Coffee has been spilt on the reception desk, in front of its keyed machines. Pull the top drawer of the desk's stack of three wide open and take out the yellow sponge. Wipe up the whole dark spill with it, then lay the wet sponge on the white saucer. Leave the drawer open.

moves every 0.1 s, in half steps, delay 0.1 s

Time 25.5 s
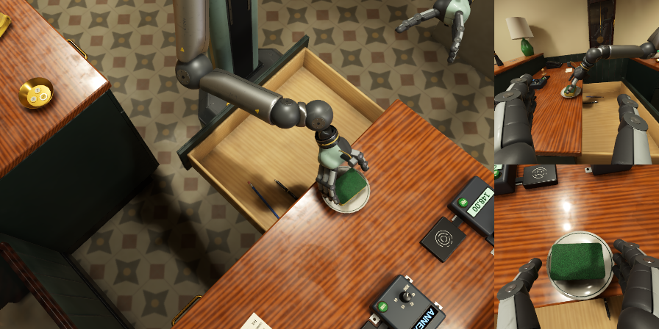C571 R559795343542576451424500435112t500435645i523564647m500565647r477566647e455759409 L608749422436508423426521564126t500576645i523426647m500426647r477426647e613741543

R467442539495500495500e482518535
R456444550493500493500e473524554
R451448557493500493500e463518553
R451450557491500493500e453506542
R456456550493500495500e454504530
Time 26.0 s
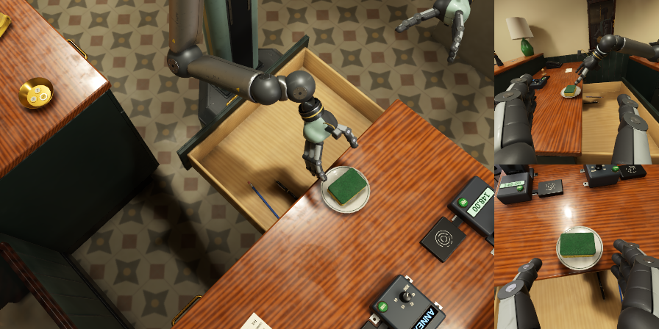C571 R547778357546571446424500435111t500435645i523564647m500564647r477564646e445765423 L608748423436507423426521564126t500576645i523426647m500426647r477426647e613741543

R461464541493500495500e466504535
R472472530496500497500e479508539
R481480525498500496500e488506530
R489488511e493500509
Re498500500
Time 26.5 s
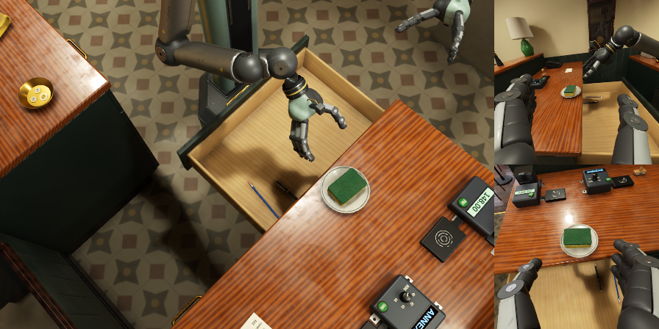C571 R541772365549567444424500435111t500435645i523564647m500564647r477564646e439766431 L608749422436507423426521564126t500576645i523426647m500426647r477426647e613740542

hold
hold
hold
R498498502
hold
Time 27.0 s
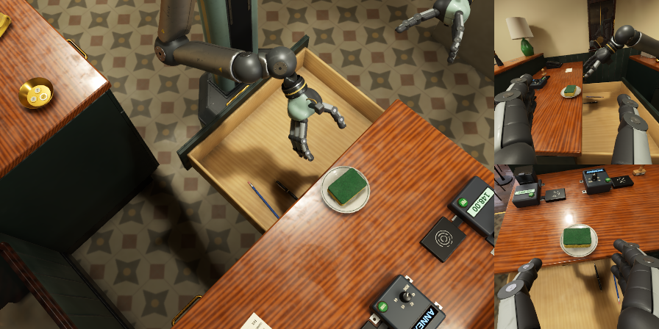C571 R540772365549567444424500435111t500435645i523564647m500564647r477564646e439766431 L608749422436508423426521564126t500576645i523426647m500426647r477426647e613740542

hold
hold
hold
hold
hold
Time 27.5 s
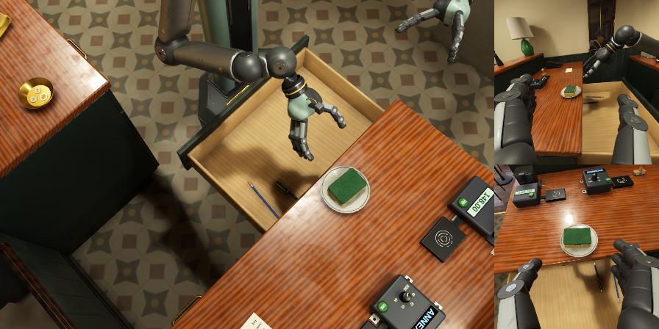C571 R540772365549567444424500435111t500435645i523564647m500564647r477564646e439766431 L608749422436508423426521564126t500576645i523426647m500426647r477426647e613740543

hold
hold
hold
hold
hold
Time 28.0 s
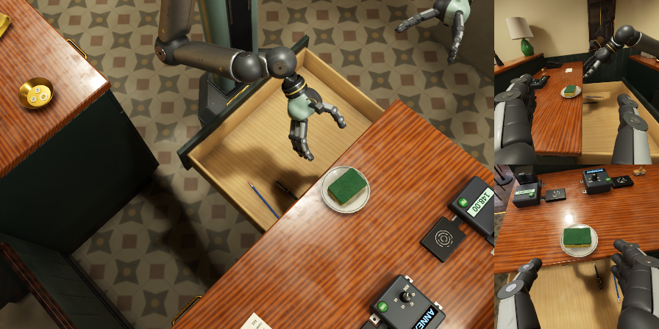C571 R541772365549567444424500435111t500435645i523564647m500564647r477564646e439766432 L608749422436508423426521564126t500576645i523426647m500426647r477426647e613740543

done
